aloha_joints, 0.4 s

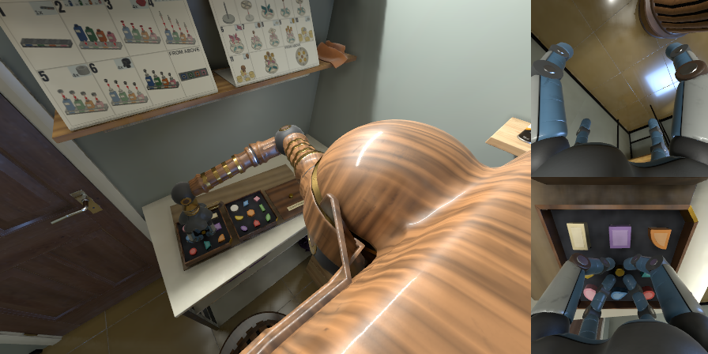R joints 46 74 -112 110 66 -76 -46, 577 -164 46, 0 0 -100, -43 90 0, 29, tips 0 -25 179, 24 0 179, 0 23 179, -24 0 179. L joints 24 76 91 140 -80 -101 -73, 89 613 264, 0 0 -100, 0 -100 0, 195, tips 0 110 179, 110 0 179, 0 -110 179, -110 0 179. Torso joints 462. Base. Head -47 47. Camera 91 -57 856, 46 -50 -73, -73 -68 0
[0.412, 1.324, 1.581, 2.441, -1.403, -1.754, -1.267, 1.00, 0.000, 0.110, 0.179, 0.110, 0.000, 0.179, 0.000, -0.110, 0.179, -0.110, 0.000, 0.179, 0.811, 1.288, -1.962, 1.919, 1.160, -1.320, -0.800, 0.15, 0.000, -0.025, 0.179, 0.024, 0.000, 0.179, 0.000, 0.023, 0.179, -0.024, 0.000, 0.179, 0.462, 0.000, 0.000, 0.000, -0.819, 0.821]

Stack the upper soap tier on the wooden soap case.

[0.410, 1.324, 1.581, 2.441, -1.403, -1.754, -1.266, 1.00, 0.000, 0.110, 0.179, 0.110, 0.000, 0.179, 0.000, -0.110, 0.179, -0.110, 0.000, 0.179, 0.811, 1.282, -1.967, 1.913, 1.153, -1.314, -0.802, 0.07, 0.000, -0.017, 0.179, 0.016, 0.000, 0.179, 0.000, 0.016, 0.179, -0.016, 0.000, 0.179, 0.461, 0.000, 0.000, 0.000, -0.818, 0.821]
